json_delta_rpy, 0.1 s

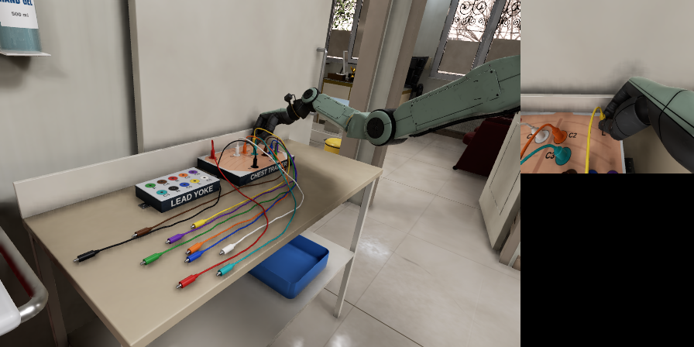R 869 115 61, -2 58 -82, 100 5 1, 0, tips 21 45 148, 22 68 150, 8 54 76, -14 51 68. Base. Camera -114 749 424, 76 -52 -40, -53 -85 9

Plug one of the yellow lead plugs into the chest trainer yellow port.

{}
